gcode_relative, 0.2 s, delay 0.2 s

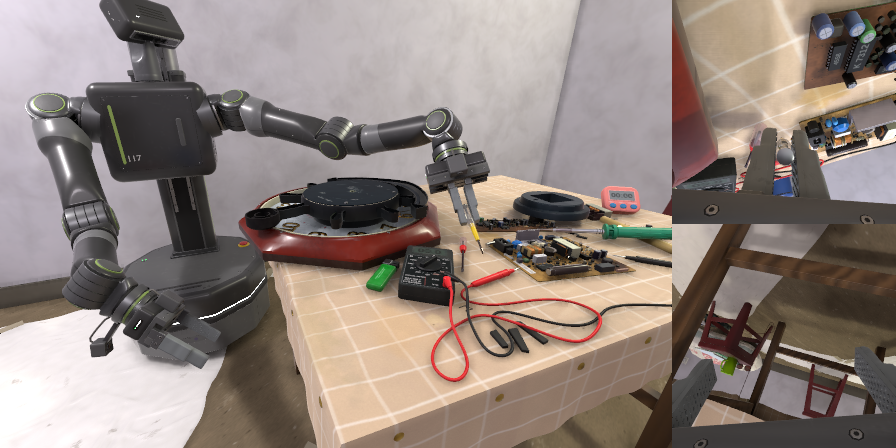R 675 111 407, 30 74 -60, -92 7 -38, 110. L 716 612 589, 66 -12 -74, 45 85 26, 11. Camera 1150 207 795, -89 28 -36, 32 95 -3

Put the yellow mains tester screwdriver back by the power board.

T2 G91 G1 X-0.9 Y2.2 Z-5.0 A0.9 B1.9 C0.5 S9.8
